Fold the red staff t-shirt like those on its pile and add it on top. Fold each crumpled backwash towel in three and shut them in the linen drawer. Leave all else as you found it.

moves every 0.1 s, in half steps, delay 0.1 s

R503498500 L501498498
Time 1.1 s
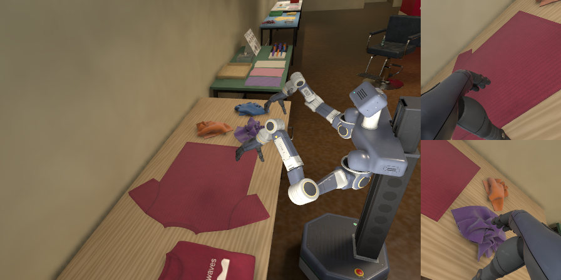C533 R584695618500600500406500535096t515488623i521606624m504606625r487607622l472604602e653698645 L534704516500600500594500465096t515512623i521394624m504394625r487393622l472396602e578697445

L505496474499496502500
L506490435500488503500
L506486408502482504500
L508486402501482506500e537504443
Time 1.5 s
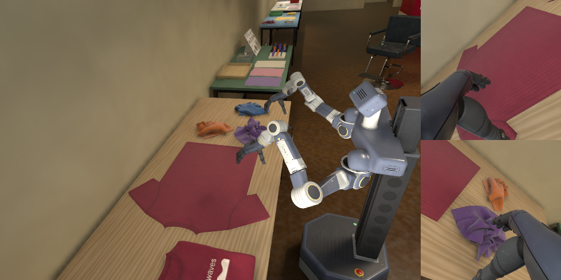C533 R584695619500600500406500535096t515488623i521606624m504606625r487607622l472604602e653698645 L534702506498600500596501471096t515512623i521394624m504394625r487393622l472396602e581697440

R501500498 L507488403499482504500e542500444
L508486406499482504500e546498445
L508486406499482504500e553490445
L509486404499482504500e555490449
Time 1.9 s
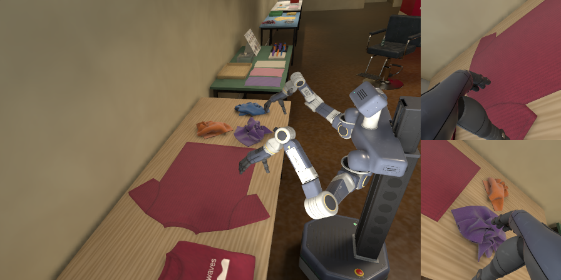C533 R584695618500600500406500535096t515488623i521606624m504606625r487607622l472604602e653698645 L535700485495600500599505484096t515512623i521394624m504394625r487393622l472396602e590698427

L507486403499482504500e549502457
L506486405499482504500e543508465
L506488405499482504500e544508468
L508488406499482504500e544506471
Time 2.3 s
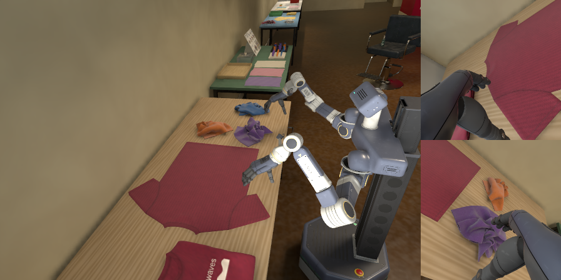C533 R584695618500600500406500535096t515488623i521606624m504606625r487607622l472604602e653698645 L536697464491600498600509498096t515512623i521394624m504394625r487393622l472396602e602698417

L508486406499482504500e542508474
L508486406499482504500e538504479
L509486404499482504500e541508478
L509488404498482506500e535506483
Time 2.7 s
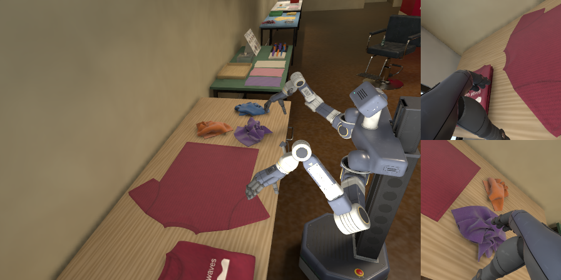C533 R584695618500600500406500535096t515488623i521606624m504606625r487607622l472604602e653698645 L537694443488599497599512512096t515512623i521394624m504394625r487393622l472396602e611700411

L508486406498482506500e534506485
L508486406499482504500e528500489
L508486406499482504500e527498490
L508486406499482504500e520504493
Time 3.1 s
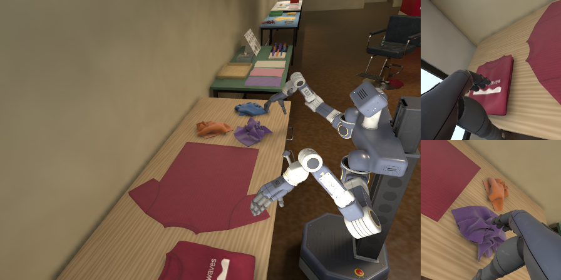C533 R584695618500600500406500535096t515488623i521606624m504606625r487607622l472604602e653698645 L539692421486599495596515525096t515512623i521394624m504394625r487393622l472396602e619701407

L508486406498482506500e514504495
L508488406498480506500
L508486406499480504500
L506484408499482504500
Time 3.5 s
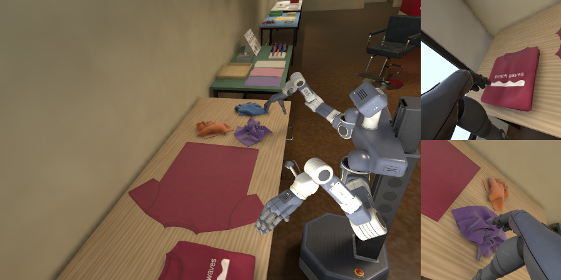C533 R584695618500600500406500535096t515488623i521606624m504606625r487607622l472604602e653698645 L539689400483598492590519538096t515512623i521394624m504394625r487393622l472396602e623702406

L507490433499488504500
L504496471498494503500
hold
L502498504
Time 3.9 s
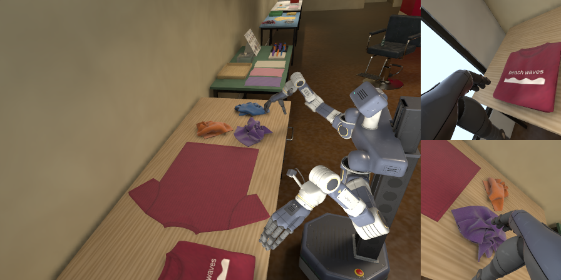C533 R584695618500600500406500535096t515488623i521606624m504606625r487607622l472604602e653698645 L540687388481598490587521545096t515512623i521394624m504394625r487393622l472396602e625700406

L503498502500500500500
hold
L503496502
R503490500e500492500 L503488502e503486500
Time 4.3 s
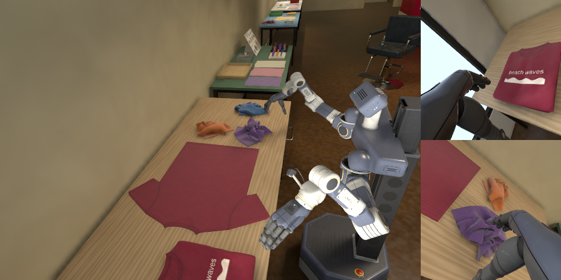C533 R584695618500600500406500535096t515488623i521606624m504606625r487607622l472604602e653698645 L540687388481598490587521545096t515512623i521394624m504394625r487393622l472396602e625701406

R502478501e500480500 L502476501e503474500
R503466502e500468500 L503464500e500464500
R504456501e498458499 L503454502e497458500
R504446501e497450498 L503446502e496450502
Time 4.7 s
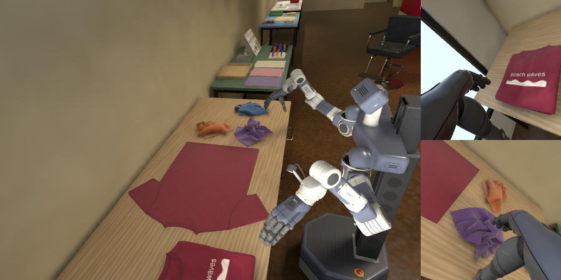C533 R584690618500600500406500535096t515488623i521606624m504606625r487607622l472604602e653694644 L540681388481598490587521545096t515512623i521394624m504394625r487393622l472396602e625695406

R502450501e497454498 L502450501e496452502
R502462501e498462499 L502460501e497462500
R503464500e500464500 L502462501e498464499
R503458500e500458500 L504456501e500458500
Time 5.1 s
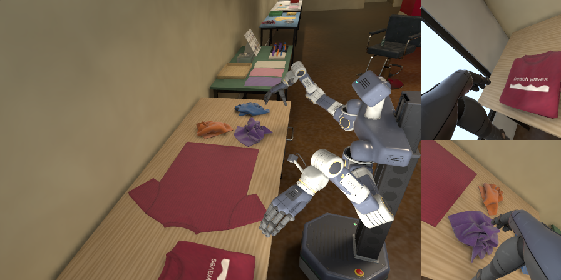C533 R584680618500600500406500535096t515488623i521606624m504606625r487607622l472604602e652684644 L540672389481598490587521545096t515512623i521394624m504394625r487393622l472396602e625685406

R503456502e500458500 L504456501e500458500
R503456502e500458500 L504456501e497458500
R503458502e500458500 L502456501e497458500
R503458500e500458500 L502456501e499456502
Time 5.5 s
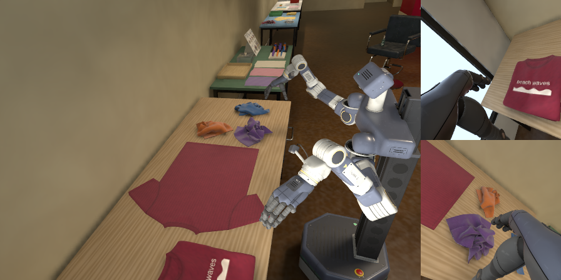C533 R584670618500600500406500535096t515488623i521606624m504606625r487607622l472604602e652674644 L540662389481598490587521545096t515512623i521394624m504394625r487393622l472396602e625676406

R503464500e500464500 L502462501e500464500
R502464501e500466500 L504464501e500464500
R503468502e500470500 L504468501e500468500
R504478501e500478503 L504478501e501478498
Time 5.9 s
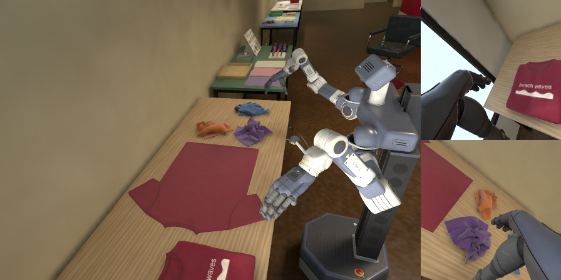C533 R584662618500600500406500535096t515488623i521606624m504606625r487607622l472604602e653666644 L540654389481598490587521545096t515512623i521394624m504394625r487393622l472396602e625668406

hold
L502496501
hold
hold
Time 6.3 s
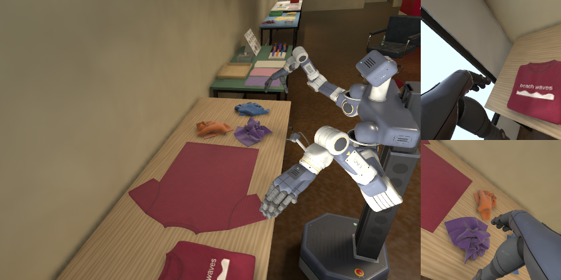C533 R584660618500600500406500535096t515488623i521606624m504606625r487607622l472604602e653663645 L540652388481598490587521545096t515512623i521394624m504394625r487393622l472396602e625665405

hold
hold
Re482516494
Re467526488
Re473524490
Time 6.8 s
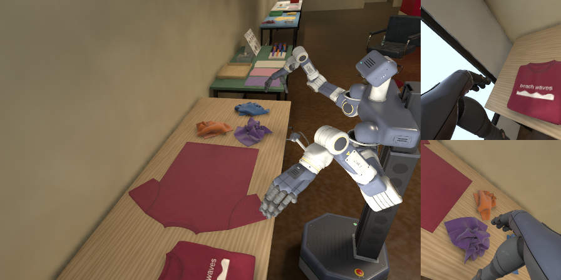C533 R585660618500600500406500535096t515488623i521606624m504606625r487607622l472604602e651664644 L540652388481598490587521545096t515512623i521394624m504394625r487393622l472396602e625665406

hold
hold
hold
B502502500
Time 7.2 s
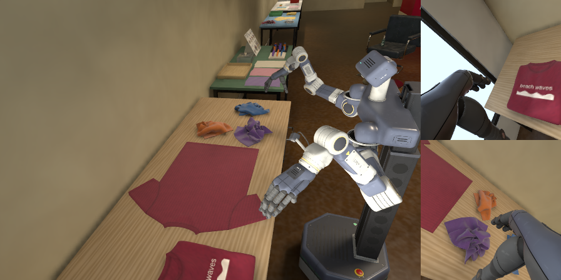C533 R584660618500600500406500535096t515488623i521606624m504606625r487607622l472604602e648667643 L540652388481598490587521545096t515512623i521394624m504394625r487393622l472396602e625665406

B508508502
B518517504
B529526506
B537534508
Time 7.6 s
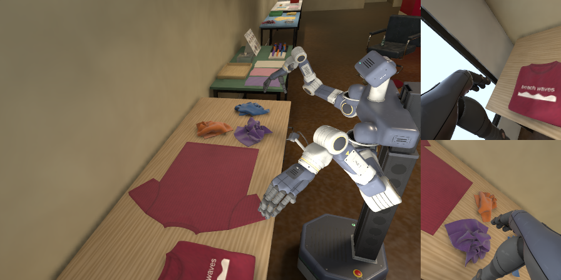C533 R581660616499600500406500534096t515488623i521606624m504606625r487607622l472604602e642667641 L538651386481598490586522546096t515512623i521394624m504394625r487393622l472396602e621665403

B541538509
B543540510
B541538509
B536534508
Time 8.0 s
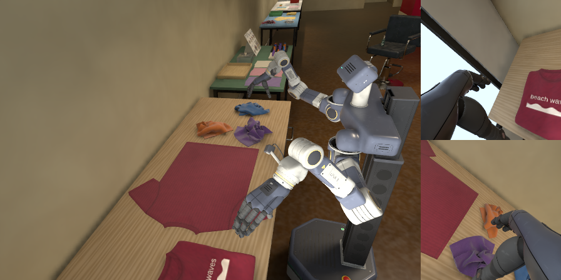C533 R554660604500600500405500532096t515488623i521606624m504606625r487607622l472604602e617667630 L517653373482598490585521548096t515512623i521394624m504394625r487393622l472396602e602665393

B529527506
B520518505
B509508502
hold
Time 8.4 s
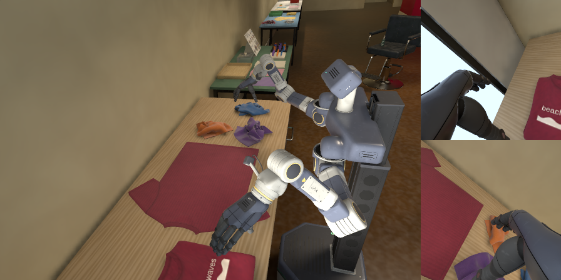C533 R535660594500600500405500530096t515488623i521606624m504606625r487607622l472604602e599667622 L503653362482598490584520550096t515512623i521394624m504394625r487393622l472396602e589665384

hold
hold
hold
L494506498
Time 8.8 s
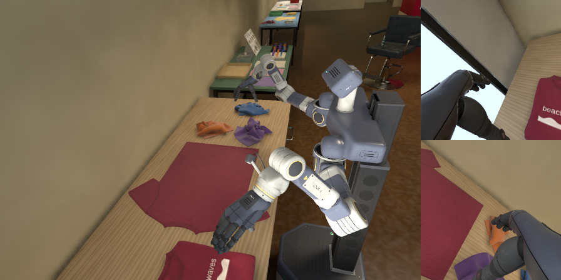C533 R537660595500600500405500530096t515488623i521606624m504606625r487607622l472604602e598667622 L505651363481598489584521550096t515512623i521394624m504394625r487393622l472396602e588665384

hold
hold
hold
hold
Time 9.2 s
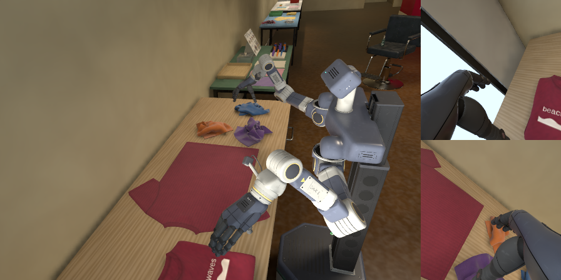C533 R536660594500600500405500530096t515488623i521606624m504606625r487607622l472604602e598667622 L504652362482598489584521550096t515512623i521394624m504394625r487393622l472396602e588665384

R504518501t500502501i500498501m500498500r500498500l500498501e514504508 L512520534501502498500t500498501i500502501m500502500r500503500l500502501
R508538499t500510501i500490501m500489500r500489500l500492504e528512516 L521542568502504497500t500490501i500510501m500511500r500511500l500508504
R512544501t500511501i500489501m500488500r500488500l500492504e534512518 L529548581501506496500t500489501i500511501m500512500r500512500l500508504
R513542502t500513500i500487500m500488500r500488500e537508517 L531546583501506496500t500487500i500513500m500512500r500512500
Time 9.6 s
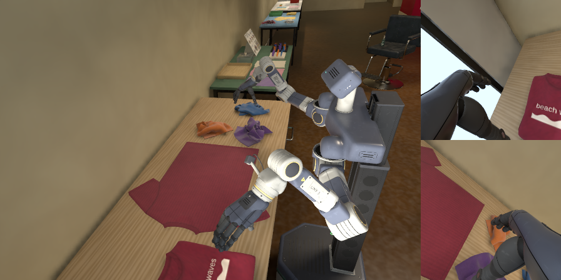C533 R536664594500600500405500530096t515491624i521602625m504603625r488603622l472602604e601668624 L506657369483598490585520549096t515509624i521398625m504397625r488397622l472398604e590669383

R512544501t500512500i500489500m500488500r500488500l501495503e541506518 L529546581504506495500t500488500i500511500m500512500r500512500l501505503
R511544498t500513500i500488500m500488500r500488500l501488503e536508515 L528548580504506495500t500487500i500512500m500512500r500512500l501512503
R511542498t500514500i500488500m500488500r500488500l500483503e535510513 L526548579502506494500t500486500i500512500m500512500r500512500l500517503
R510542500t500512500i500489500m500488500r500488500l500488501e538504513 L526548579502506494500t500487500i500511500m500512500r500512500l500512501
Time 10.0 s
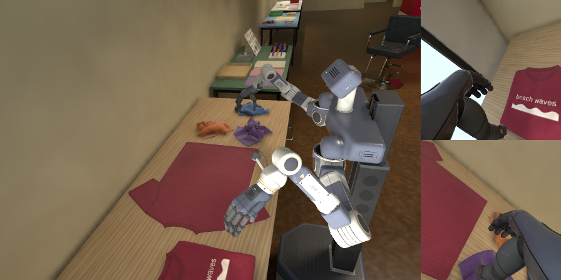C533 R538674594500600500405500530065t515507624i521586626m504587625r488587622l473592608e610670628 L512668387485599492588517545064t515493624i521414626m504413625r488413622l473408608e593678383

R512542501t500503500i500499500m500499500r500494500e530512510 L528548580504506495500t500497500i500501500m500501500r500505500
R513544500t501516498i500492499m500496499r500495500l500497499e521526506 L528548580504506495500t501483497i500508499m500505499r500505500l500503499e498518503
R510544500t500502500i500496500m500495500r500497500 L526548579504506495500t500498500i500504500m500504500r500503500e488522506
R508542499t500503500m500495500l500496500 L526548579504506495500t500498500m500505500l500504500e482528507
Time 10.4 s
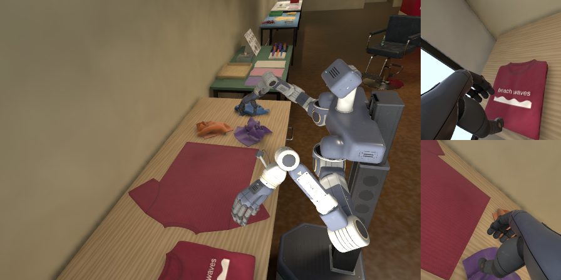C533 R540684593500600500405500530046t515518624i521578625m504579625r488577622l473579609e616673630 L517679405489599494590513541045t515482624i521422625m504421625r488423622l473421609e593683383

R510542500m500499500 L526548579502506497500t500500501i500501500m500501500r500502500e481520508
R510542500t501515497i500492498m500498499 L526548579501506496500t501482496i500509498m500503499e488500503
R511542498t500499500i500499500m500499500 L528546580502506494500t500501500i500501500m500501500e488488499
R511542498i500501500 L528546580504506495500i500498501e488474499
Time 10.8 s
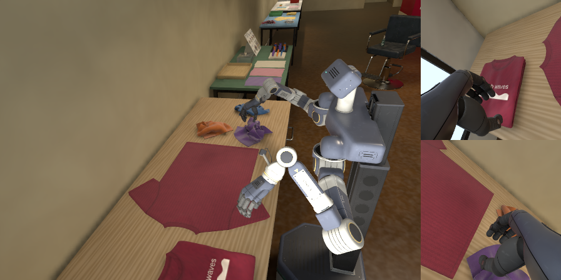C533 R542693593500600500405500530035t515523624i521572625m504575625r488574622l473576609e620680630 L523690423491600495592510538032t516474624i521429625m504426625r488426622l473424609e591687384

R511542498 L526548579504506495500i500495501e483466500
R510544500 L526548579504506495500e477450500
R510542500 L526548579502506497500
R511542498 L527548577502506497500e456430512
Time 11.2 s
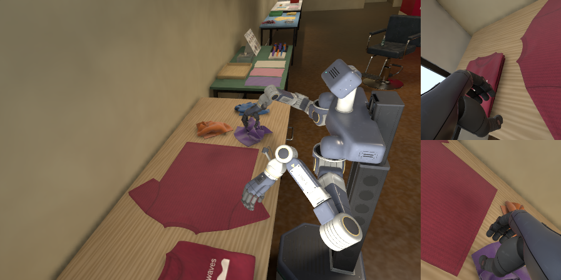C533 R544703593500600500405500530037t515521624i521573625m504573625r488574622l473575609e624687630 L528701440495600498594506534037t515479624i521427625m504427625r488426622l473425609e587679384

R510542500 L526548579504506495500e443420520
R510542500 L527548577502504494500e418430536
R510544500 L526548579504504495500e402454552
R508544499e515546486 L524548572502504497500e400478560
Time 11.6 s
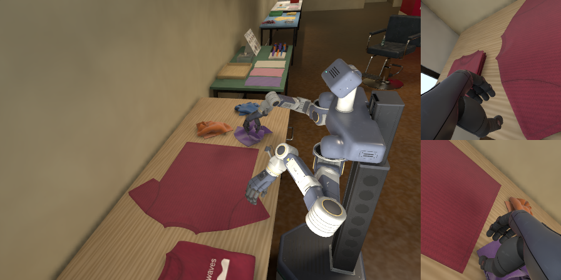C533 R546713593500600500405500530038t515521624i521573625m504573625r488574622l473575609e628693629 L534712458498600499595502530037t515479624i521427625m504427625r488426622l473425609e573665389

R507548498 L517552545501504498500e431508546
R504556498 L506556515e471522516
R502558497 L503558500e489528504
R502558497 L502558497e492530504
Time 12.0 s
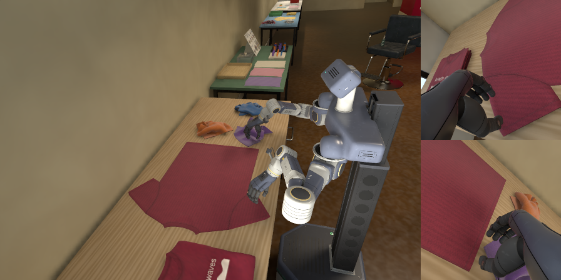C533 R546724593500600500405500530038t515521624i521573625m504573625r488574622l473575609e632703626 L537724468500600500596500527037t515479624i521427625m504427625r488426622l473425609e558665398

R501558498 L503560500e489528504
R502556501 L502556501
R502534501 L500532500
L501508498
